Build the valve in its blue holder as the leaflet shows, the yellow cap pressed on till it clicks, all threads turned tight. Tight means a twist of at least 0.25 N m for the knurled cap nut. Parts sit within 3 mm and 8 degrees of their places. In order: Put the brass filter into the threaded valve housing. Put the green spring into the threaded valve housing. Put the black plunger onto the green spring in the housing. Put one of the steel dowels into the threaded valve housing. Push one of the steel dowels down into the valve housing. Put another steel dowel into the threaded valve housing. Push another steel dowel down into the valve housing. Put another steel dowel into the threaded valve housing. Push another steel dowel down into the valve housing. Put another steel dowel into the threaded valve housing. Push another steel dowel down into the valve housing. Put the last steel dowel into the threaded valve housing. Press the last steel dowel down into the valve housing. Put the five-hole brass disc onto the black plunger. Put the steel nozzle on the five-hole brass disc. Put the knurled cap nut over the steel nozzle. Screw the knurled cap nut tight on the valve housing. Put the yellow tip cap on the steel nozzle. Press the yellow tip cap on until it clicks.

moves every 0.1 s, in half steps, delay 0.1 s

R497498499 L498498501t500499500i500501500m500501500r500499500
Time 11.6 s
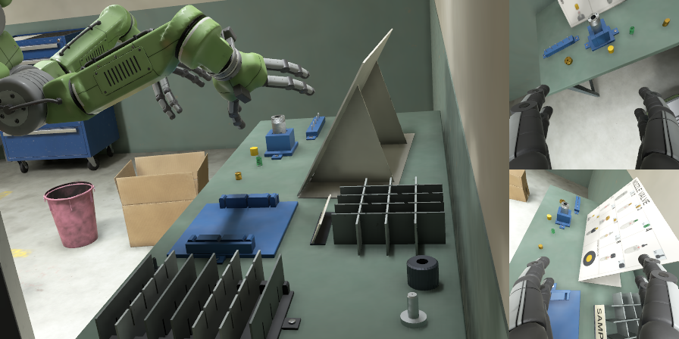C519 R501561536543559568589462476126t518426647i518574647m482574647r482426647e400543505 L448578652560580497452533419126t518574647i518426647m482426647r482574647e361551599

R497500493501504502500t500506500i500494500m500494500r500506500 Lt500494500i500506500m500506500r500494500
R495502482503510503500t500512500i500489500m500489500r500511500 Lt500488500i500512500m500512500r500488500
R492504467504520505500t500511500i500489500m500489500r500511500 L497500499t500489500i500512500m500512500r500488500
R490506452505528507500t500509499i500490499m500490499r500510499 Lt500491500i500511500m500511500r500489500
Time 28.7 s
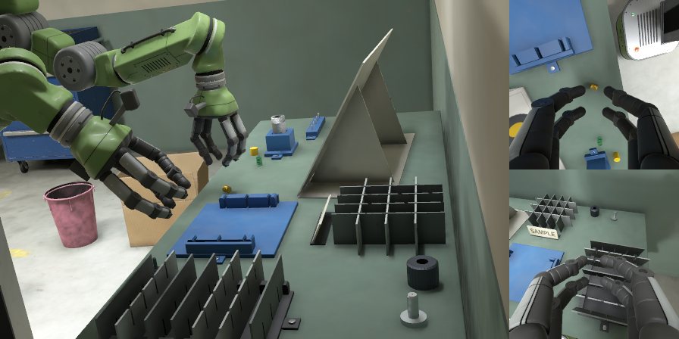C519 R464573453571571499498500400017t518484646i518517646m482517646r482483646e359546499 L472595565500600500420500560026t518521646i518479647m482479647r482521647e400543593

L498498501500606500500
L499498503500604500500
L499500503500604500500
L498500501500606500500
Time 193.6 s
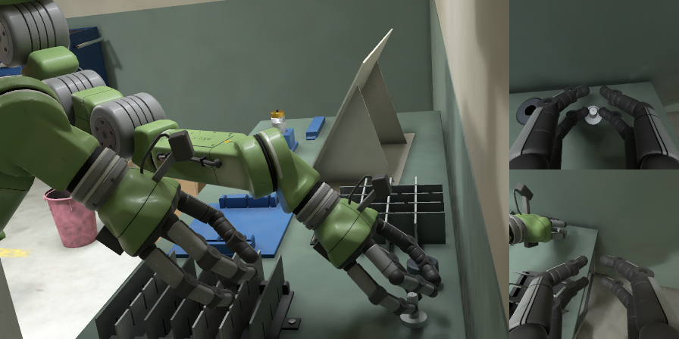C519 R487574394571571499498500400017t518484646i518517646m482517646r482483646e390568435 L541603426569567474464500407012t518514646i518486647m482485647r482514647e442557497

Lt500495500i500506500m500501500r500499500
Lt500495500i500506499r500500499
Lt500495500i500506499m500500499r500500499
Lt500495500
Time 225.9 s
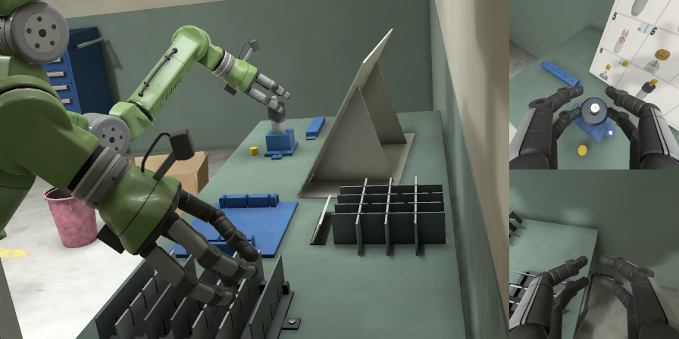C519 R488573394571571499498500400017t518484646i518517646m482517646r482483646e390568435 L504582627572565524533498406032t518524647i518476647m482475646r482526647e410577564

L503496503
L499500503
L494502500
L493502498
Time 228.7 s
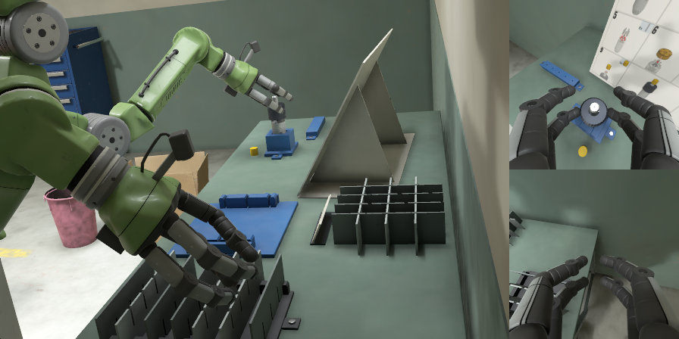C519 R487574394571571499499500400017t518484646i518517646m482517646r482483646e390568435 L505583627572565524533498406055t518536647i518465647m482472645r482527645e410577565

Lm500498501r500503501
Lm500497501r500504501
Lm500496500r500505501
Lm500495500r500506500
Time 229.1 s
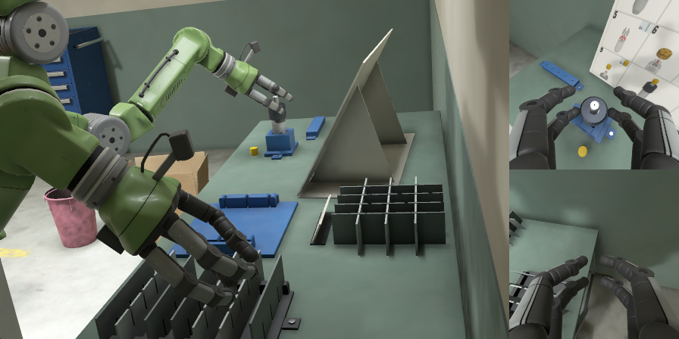C519 R487574394571571499498500400017t518484646i518517646m482517646r482483646e390568435 L505583627572566524533498406055t518536647i518465647m482470646r482530646e410577565

Lm500495500
Lr500503500
hold
hold
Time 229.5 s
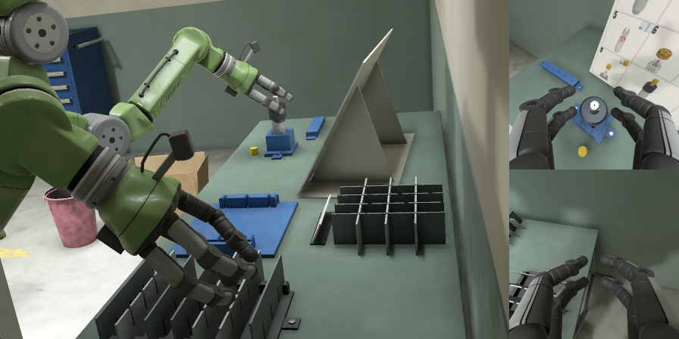C519 R487574394571571499498500400017t518484646i518517646m482517646r482483646e390568435 L505583627572565524533498406055t518536647i518465647m482465646r482536646e410577565

L497480499t500495500i500505500m500505500r500495500
L497464499498498501500
L500468500495494508500t500495500i500505500
L502478499489488517500t500497499i500505499m500504499r500496499
L500482500485484523500t500491498i500512497m500512498r500488498
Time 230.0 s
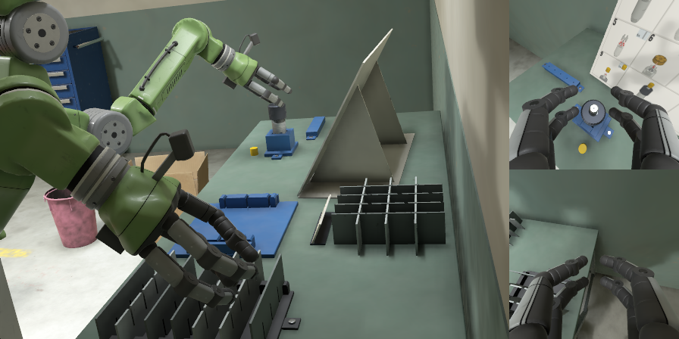C519 R487573394571571499498500400017t518484646i518517646m482517646r482483646e390568435 L505578627570568524535497406046t518531647i518469647m482469646r482532646e412574566

L500482500482482526500t500499500i500501500m500501500r500499500
L499484498480482527500t500502501i500497501m500498501r500502501
L497484499482482526500
L496492500482482526500e543456522
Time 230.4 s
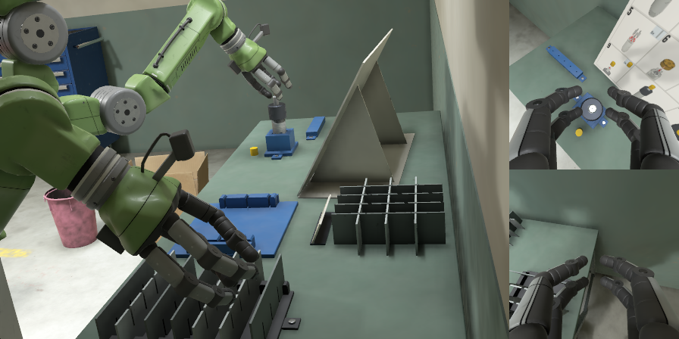C519 R487574394571571499499500400017t518484646i518517646m482517646r482483646e390568435 L505576627552582522548493412039t518528646i518473646m482473646r482527646e421563571

L496502500482480526500
L497506499482480526500
L497506499482482526500
L497506499482482526500
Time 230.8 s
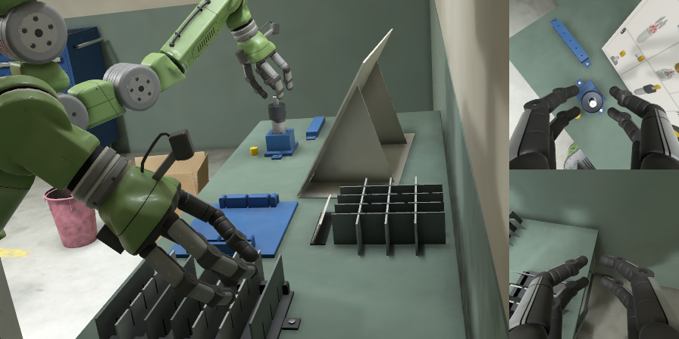C519 R487574394571571499499500400017t518484646i518517646m482517646r482483646e390568435 L504576627531594517561493421044t518530647i518470647m482471647r482530646e429553575

L499508498482482526500
L500510500483482524500
L498508501484484521500
L496504500487488518500
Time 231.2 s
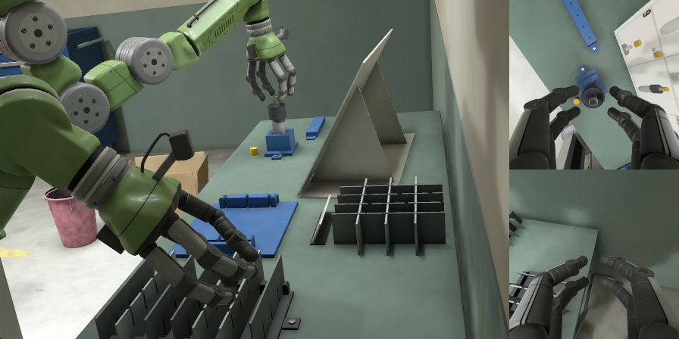C519 R487574394571571499499500400017t518484646i518517646m482517646r482483646e390568435 L504578627510599506573497431044t518530647i518470647m482471647r482530646e438541580

L496502500492492512500
L497500499496496506500
hold
hold
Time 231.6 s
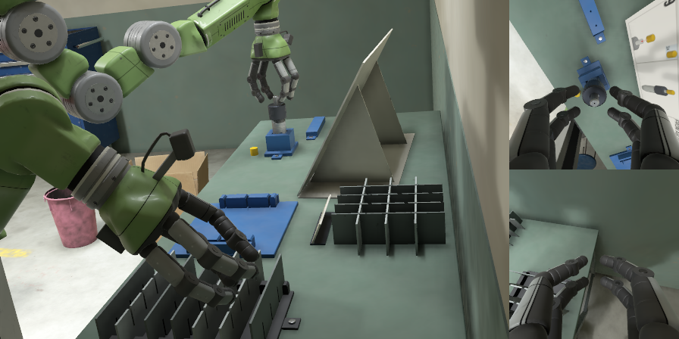C519 R487573394571571499499500400017t518484646i518517646m482517646r482483646e390568435 L503580627500600500577500437044t518530647i518470647m482471647r482530646e442535583

hold
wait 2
L499512498
L500526500
L499532498
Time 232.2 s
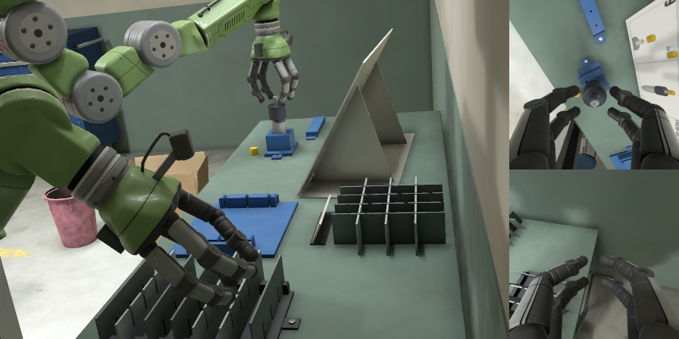C519 R487573394571571499499500400017t518484646i518517646m482517646r482483646e390568435 L503581627500600500577500436044t518530647i518470647m482471647r482530646e442535583

L497528499
L497516499
hold
hold
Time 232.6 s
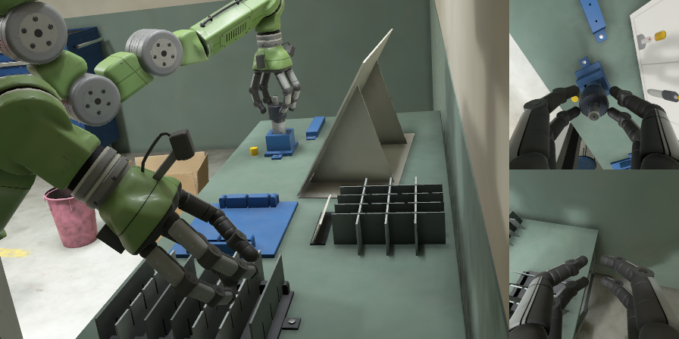C519 R488573394571571499499500400017t518484646i518517646m482517646r482483646e390568435 L503587627500600500577500436044t518530647i518470647m482471647r482530646e442539583

Lt500497500i500503500m500503500r500497500
L497498499500502500500t500491500i500509500m500508500r500492500
L499498498500504500500t500487500i500512500m500512500r500488500
Lt500488500i500512500m500512500r500488500e502512499
L497496499502502499500t500496499i500505499m500505499r500495499
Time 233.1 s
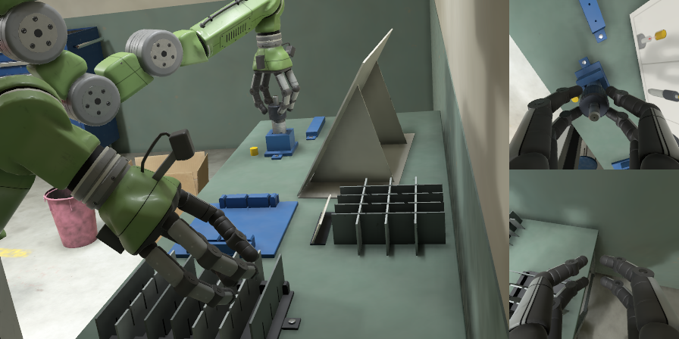C519 R487573394571571499498500400017t518484646i518517646m482517646r482483646e390568435 L503587627500600500576500435029t518522647i518477647m482477647r482523647e442539583

L497498499500510500500t500490495i500516493m500516493r500485494
L497498499500546500500t500482491i500527487m500528487r500474488
L497498499500584500500t500478489i500530484m500532484r500469484
L497496499500600500500t499480491i500529486m500530485
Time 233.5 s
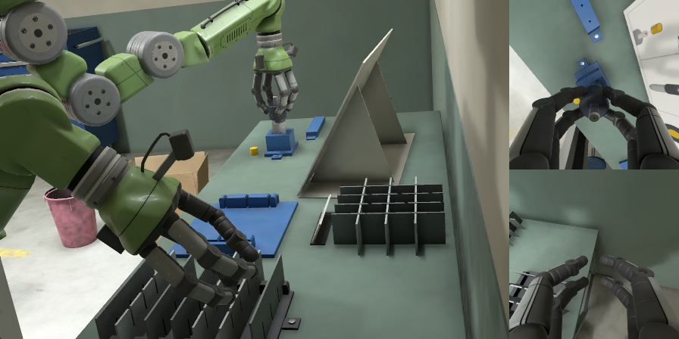C519 R487574394571571499498500400017t518484646i518517646m482517646r482483646e390568435 L504587627500600500565500424021t519518646i518482646m482480646r482520646e442541583

L497496497500602500500
L497494499501602497500i500527487
L497494499499602498500
L497496499500602500500e503502503
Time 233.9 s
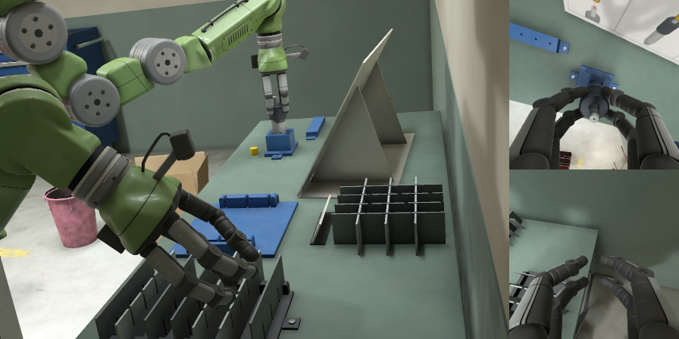C519 R488573394571571499498500400017t518484646i518517646m482517646r482483646e390568435 L504587627500600500494500400018t519517645i518483645m482481646r482520646e443545583

L497496499500604500500
L497496499500604500500
L497496499500602500500
L497496499500602500500
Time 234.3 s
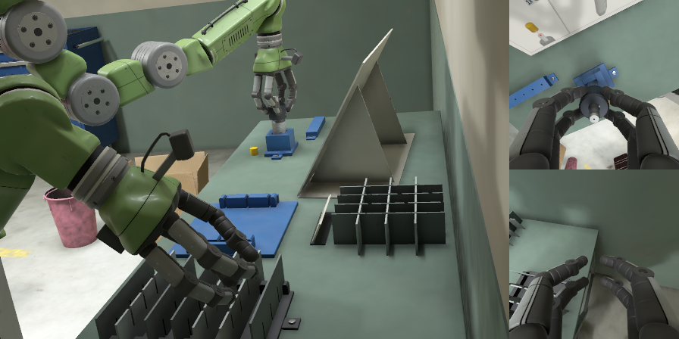C519 R487574394571571499498500400017t518484646i518517646m482517646r482483646e390568435 L503587627500600500425500433018t519517645i518483645m482481646r482520646e443546584

L497494499500604500500
L497496499499602498500
L497496499499602498500
L497496499500602500500
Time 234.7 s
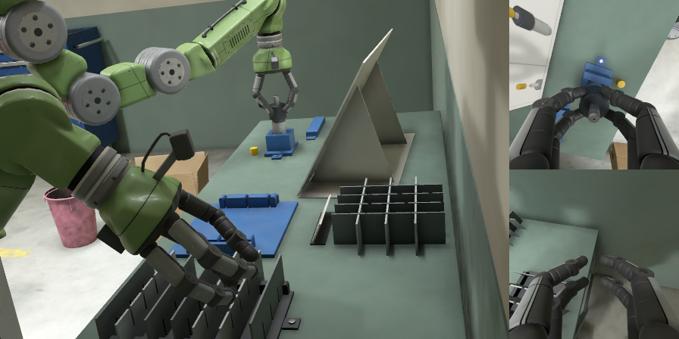C519 R488574394571571499499500400017t518484646i518517646m482517646r482483646e390568435 L503587627500600500400500505018t519517645i518482645m482481646r482520646e444550584

L497496499500602500500
L497496499500602500500
L497496499502602499500
L497496499502602499500
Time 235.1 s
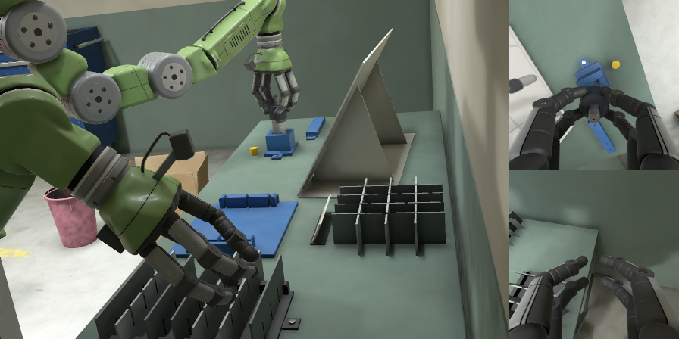C519 R488573394571571499499500400017t518484646i518517646m482517646r482483646e390568435 L503587627500600500433500574018t519517645i518482645m482481646r482520646e445552585

L497496499500604500500
L497496499500604500500
L497496499500602500500
L497496499500602500500
